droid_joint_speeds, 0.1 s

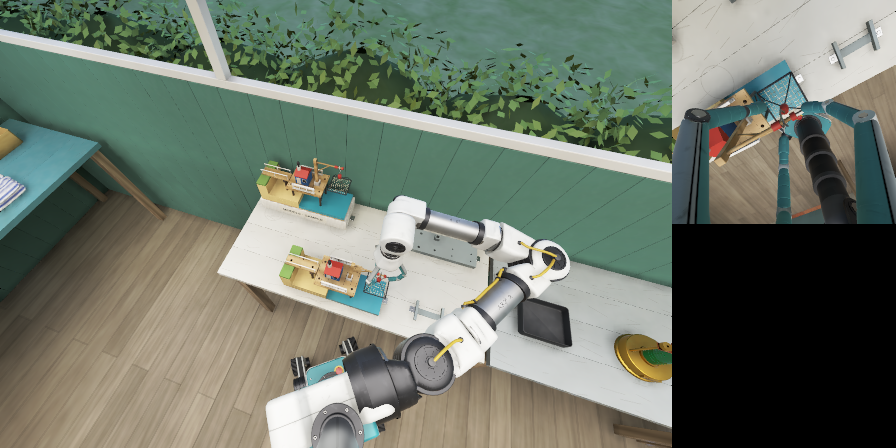R joints 92 78 -79 136 -82 98 65, 295 -263 253, 0 0 -100, -99 12 0, 54, tips 0 -33 200, 28 17 200, -29 16 200. Torso joints 395. Base. Camera 53 -31 1104, 48 -15 -86, -31 -95 0

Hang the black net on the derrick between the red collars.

[0.21, 0.25, 0.27, -0.07, 0.35, 0.33, -0.23, 0.69, 0.000, 0.000, 0.000, 0.000, 0.000, 0.000, 0.000, 0.000, 0.000, 0.000, 0.000, 0.000, 0.00]
